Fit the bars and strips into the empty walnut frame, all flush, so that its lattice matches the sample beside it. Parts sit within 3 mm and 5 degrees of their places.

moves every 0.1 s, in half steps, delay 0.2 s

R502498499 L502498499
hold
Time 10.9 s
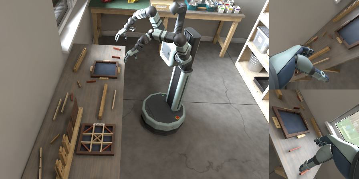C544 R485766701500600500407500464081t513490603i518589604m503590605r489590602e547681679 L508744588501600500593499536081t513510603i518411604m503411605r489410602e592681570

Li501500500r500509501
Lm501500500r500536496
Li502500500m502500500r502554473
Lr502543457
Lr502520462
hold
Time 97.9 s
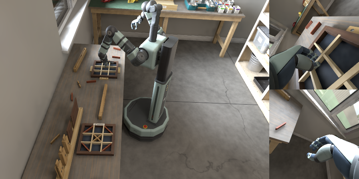C544 R515765763500600500412500548016t513525604i520553605m505554605r492534555e538681701 L450812651497600501502501400004t512469604i520453605m505453605r491464547e468701620

Lt501500500i500501500m500501500
Lt500501500i500499500m500499500
Lt500501500
Lt500501500i500499500m500499500
Lt500501500i500499500m500499500
Lt500504500i500496500m500496500
hold
Lr500501502
Lr500501504
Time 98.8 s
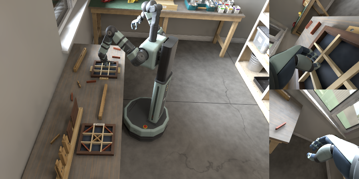C544 R515765763500600500412500548016t513525604i520553605m505554605r492534555e538681701 L450812651497600501502501400012t512473605i520449605m505449605r491464547e468701620

L502490499m500499500r500501504
L502474499r500501505
L505458509i500499500r500501504
L512446525499504498500r500501504
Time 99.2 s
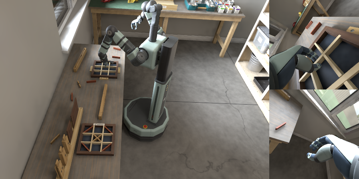C544 R515765763500600500412500548016t513525604i520553605m505554605r492534555e538681701 L450811651497600501502501400015t512474604i520447605m505447605r492465551e469701620

L523454552499506498500e544472532
L531472578499506498500e544490551
L536492593499508498500e535502552
L537498597500508500500e522506535
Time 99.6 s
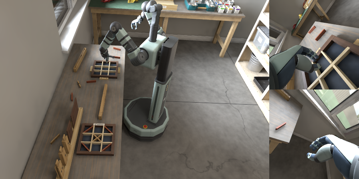C544 R515765763500600500412500548016t513525604i520553605m505554605r492534555e538680701 L453801659498600501499501400016t512475604i520446605m505446605r492466555e476694623

L535500592500506500500e509506520
L534498588500506500500e503510516
L531498578499506498500e495514512
L527498565499506498500e494516513
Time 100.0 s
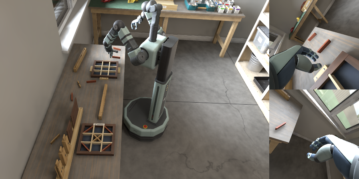C544 R515765763500600500412500548016t513525604i520553605m505554605r492534555e538680701 L461801680499600500494500400016t512475604i520446605m505446605r492466555e482694631

L520500550e490516507
L516500537502502499500e491514505
L511498522502502499500e495510506
Le497504505
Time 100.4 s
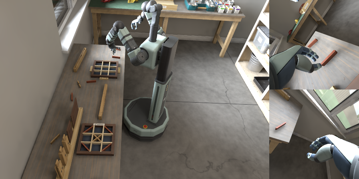C544 R515766763500600500412500548016t513525604i520553605m505554605r492534555e538681701 L466801694500600499490499400016t512475604i520446605m505446605r492466555e482697633

hold
hold
hold
hold
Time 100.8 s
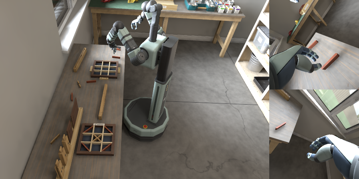C544 R515765763500600500412500548016t513525604i520553605m505554605r492534555e538680701 L467801696500600500489500401016t512475604i520446605m505446605r492466555e481698634

hold
L499498496
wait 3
L515514493
L526530490
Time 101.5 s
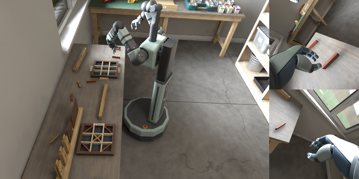C544 R515765763500600500412500548016t513525604i520553605m505554605r492534555e538680701 L467801696500600500489500401016t512475604i520446605m505446605r492466555e481698634

L526540490e485524507
L518542492500498500500e473530500
L509536495e476528503
L503524497e485522507
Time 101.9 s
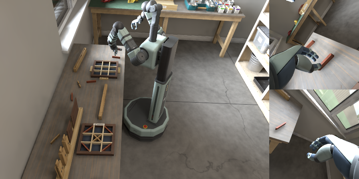C544 R515766763500600500412500548016t513525604i520553605m505554605r492534555e538681701 L471807695500600500489500401016t512475604i520446605m505446605r492466555e480700635

L502512499
hold
hold
Lt500498500i500501500m500502500
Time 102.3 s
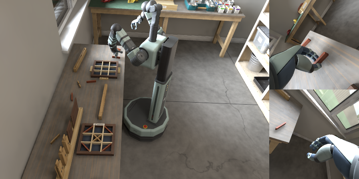C544 R515766763500600500412500548016t513525604i520553605m505554605r492534555e538681701 L472813694500600500490500400016t512475604i520446605m505446605r492466555e477704636

Lt500495500i500505500m500505500
Lt500495500m500505500
Lt500495500i500505500m500505500
Lt500495500i500505500m500505500
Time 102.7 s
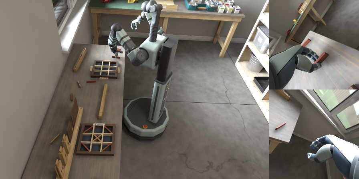C544 R515765763500600500412500548016t513525604i520553605m505554605r492534555e538680701 L472813694500600500490500400012t513473605i520448605m505448605r492466555e477704636

Lt500500499i500505500m500501500
Lt500496498i499501499m500502498
Lt501491497i499502499m500504498r500500498
Lt502486496i499503498m500506497
